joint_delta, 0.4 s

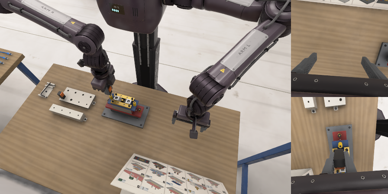R joints 105 15 -111 112 -70 8 96, 381 -17 211, 0 -1 -100, -100 2 0, 21. L joints 112 69 -129 108 -70 2 -53, 423 362 172, 0 0 -100, 1 -100 0, 110. Torso joints 871. Base. Camera 709 287 857, -46 -18 -87, -31 95 -3

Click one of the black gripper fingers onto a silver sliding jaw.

R478452500464508489513479 L500499501501500500502500 B500500500
